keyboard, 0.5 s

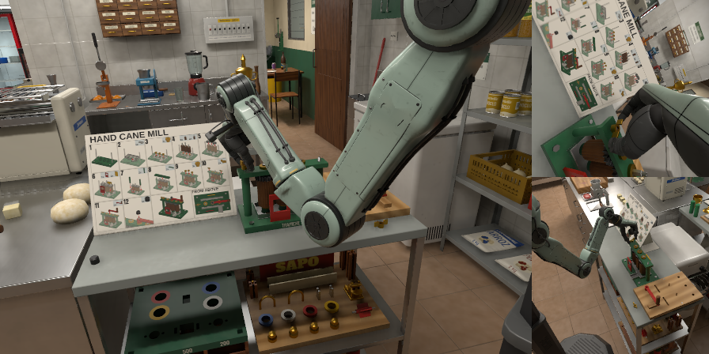R -79 352 945, 33 92 21, -54 0 84, 24, tips 19 27 149, 20 85 150, 8 54 78, -14 51 69. Camera 515, -2 39 92, 100 5 0

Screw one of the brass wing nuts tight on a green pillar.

> a2 r3 s3 z2 thumb 0 -7 1 index -1 8 1
